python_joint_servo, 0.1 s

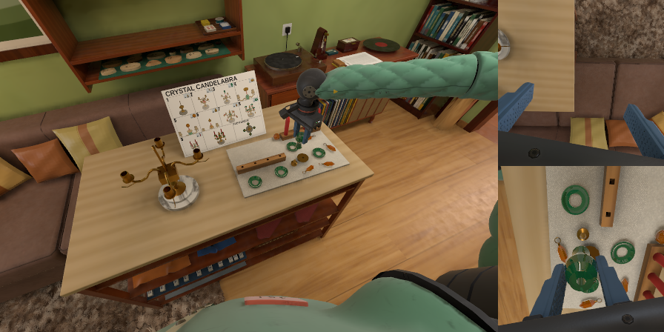R joints 97 59 -110 119 -95 78 -55, 660 -333 180, 0 -1 -100, 90 43 0, 36. L joints 21 109 -8 109 114 -95 16, 538 597 555, 0 0 -100, 0 100 0, 110. Torso joints 745. Base. Head -9 50. Camera 135 -69 703, 63 -8 -78, -16 -99 -4
right.servo_j([1.700, 1.027, -1.925, 2.080, -1.661, 1.361, -0.960])
right.gripper.move(0.036)
left.servo_j([0.359, 1.909, -0.144, 1.906, 1.983, -1.665, 0.275])
left.gripper.move(0.110)
torso.move(0.745)
base.move(0.000, 0.000, 0.000)
head.move(-0.163, 0.875)

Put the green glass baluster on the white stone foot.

right.servo_j([1.693, 0.951, -1.887, 2.102, -1.645, 1.380, -0.845])
right.gripper.move(0.027)
left.servo_j([0.380, 1.907, -0.168, 1.911, 1.977, -1.659, 0.276])
torso.move(0.751)
